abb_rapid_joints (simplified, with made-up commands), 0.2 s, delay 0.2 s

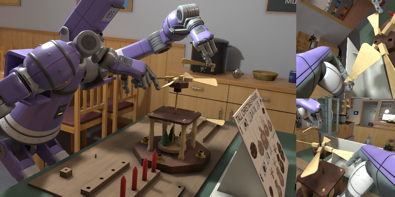R joints 114 66 -47 124 89 -65 56, 487 -129 277, 8 55 -83, 96 20 22, 59, tips 15 -4 124, 15 97 125, 6 43 75, -10 41 66. L joints 151 37 -85 81 98 -65 -21, 630 102 352, 46 11 -88, -45 89 -12, 1, tips 15 -34 124, 16 -57 126, 6 -44 67, -10 -42 59. Torso joints 318. Base. Camera 913 -962 485, -42 87 -25, 89 45 6
T_ROB_R: MoveAbsJ [114.1,66.0,-47.5,123.7,88.5,-65.0,55.6], v10, fine, tool0;
T_ROB_R: g_MoveTo 58.6;
T_ROB_R: Set_thumb [15.2,-3.7,124.3];
T_ROB_R: Set_index [15.4,96.7,125.2];
T_ROB_R: Set_middle [6.5,43.2,74.6];
T_ROB_R: Set_ring [-9.9,40.6,65.9];
T_ROB_L: MoveAbsJ [151.5,37.2,-84.6,81.5,97.5,-65.3,-21.4], v10, fine, tool0;
T_ROB_L: g_MoveTo 1.2;
T_ROB_L: Set_thumb [14.9,-34.2,124.3];
T_ROB_L: Set_index [16.0,-57.0,125.7];
T_ROB_L: Set_middle [6.4,-43.7,66.6];
T_ROB_L: Set_ring [-9.8,-42.1,59.0];
Set_torso [318.2];
Set_base [0.0,0.0,0.0];

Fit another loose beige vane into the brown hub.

T_ROB_R: g_MoveTo 59.1;
T_ROB_R: Set_thumb [15.9,-3.6,124.3];
T_ROB_R: Set_middle [6.5,43.2,74.2];
T_ROB_R: Set_ring [-9.9,40.6,66.0];
T_ROB_L: MoveAbsJ [148.0,37.2,-76.3,83.8,110.3,-67.7,-44.9], v200, fine, tool0;
T_ROB_L: g_MoveTo 0.0;
T_ROB_L: Set_thumb [15.3,-40.4,122.5];
T_ROB_L: Set_index [17.0,-50.6,123.7];
T_ROB_L: Set_middle [6.4,-43.6,66.4];
T_ROB_L: Set_ring [-9.8,-42.1,58.9];
Set_base [0.0,-0.1,0.0];
